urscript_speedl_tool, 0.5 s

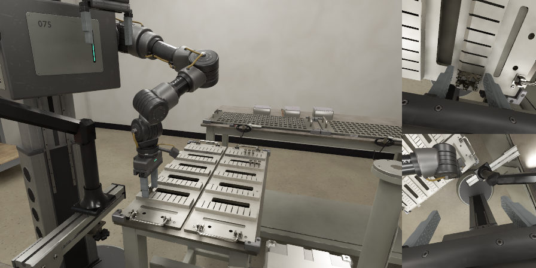R -246 -22 743, 0 100 0, -61 0 -79, 110. L -160 437 757, 0 100 1, -28 1 -96, 54. Base. Camera 479, 1 31 95, 100 -2 0

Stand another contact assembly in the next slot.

speedl(in_tool([0.000, 0.000, 0.000, 0.00, 0.00, 0.00]), a=5) # right
rq_move(0) # right
speedl(in_tool([0.062, -0.098, -0.070, 0.00, 0.00, 0.00]), a=5) # left
rq_move(130) # left
set_base([0.000, 0.000, 0.000])
